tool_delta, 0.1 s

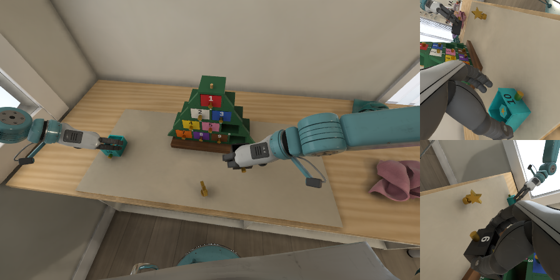R 97 432 235, -2 93 36, -100 1 -8, 53, tips 15 12 124, 21 81 125, 4 81 125. L -362 478 327, 6 88 47, -99 1 11, 77, tips 15 -1 125, 21 -92 126, 4 -92 126. Base. Camera 1310, 0 81 59, 100 0 0

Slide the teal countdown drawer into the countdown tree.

R474526500505500515485t501514498i501490499m500495499 L500500500500500500501t500499500i500500500m500500500 B500500500
